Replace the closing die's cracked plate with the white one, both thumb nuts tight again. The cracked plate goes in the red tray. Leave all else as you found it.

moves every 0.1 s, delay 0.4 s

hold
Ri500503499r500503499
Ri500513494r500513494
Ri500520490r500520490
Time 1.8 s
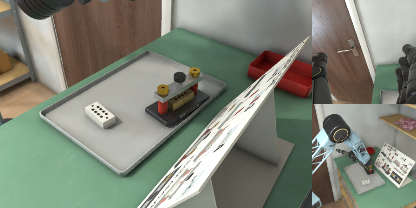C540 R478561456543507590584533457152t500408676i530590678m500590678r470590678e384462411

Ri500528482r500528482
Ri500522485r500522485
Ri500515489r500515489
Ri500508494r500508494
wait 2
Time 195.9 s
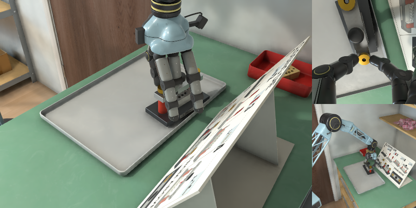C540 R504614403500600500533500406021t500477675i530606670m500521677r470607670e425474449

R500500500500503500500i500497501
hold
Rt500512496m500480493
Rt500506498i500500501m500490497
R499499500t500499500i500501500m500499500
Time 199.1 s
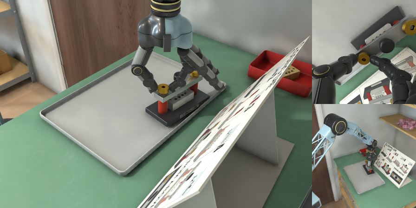C540 R503613403500600500600500497023t500475676i530624658m500522678r470624658e419473436

R500499500499548500500i500492505r500492505
R500500500499548500500i500492505r500492505
R499499500499548500500i500496502r500492505
R500499500499549500500i500495503r500492504
R500499500499539500500i500495503
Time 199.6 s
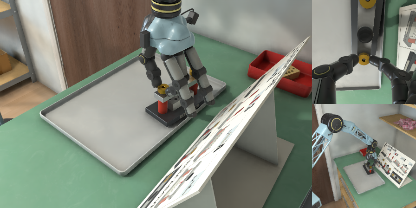C540 R504614402500600501560501420020t500477675i530612667m500520677r470612667e424474447

R500499500499520500500
Rt500512496m500480492r500495502
Rt500510496i500498501m500482493r500495502
Rt500506498m500489496r500495502
Rt500503499i500499500m500494498r500499500
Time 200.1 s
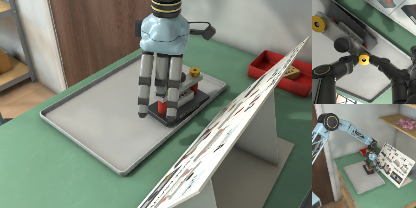C540 R504614402500600500478500402020t500477675i530603673m500521677r470600674e429476457

Rt500501500i500501500m500499500r500503499
R500498501500493500500t500500499m500501500
R499496501501480500500t500500499
R499495500501468500500t500499500
R500496499501459500500t500498500m500500499
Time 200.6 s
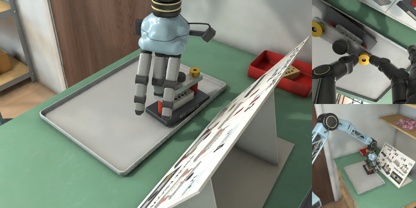C540 R504614402500600500473500404021t500476675i530599675m500521677r470594676e429476458

R500497500500453500500t500498500
R500499500500451500500
R500499500501451500500t500499500i500508495m500502500r500512493
R500501499501452500500t500498501i500514491m500502501r500517490
R500501500501452500500r500519488
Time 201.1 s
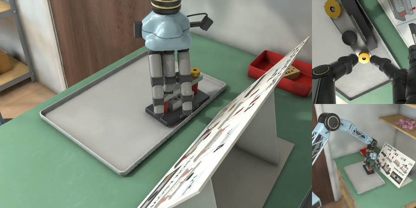C540 R504612403500600500526500403024t500475675i530601674m500523677r470598675e426474453

R499502500501451500500i500515488r500515490
R500503500500451500500i500511491r500511492
R500504500500453500500r500507494
R500503500500468500500i500505495
Rr500503497
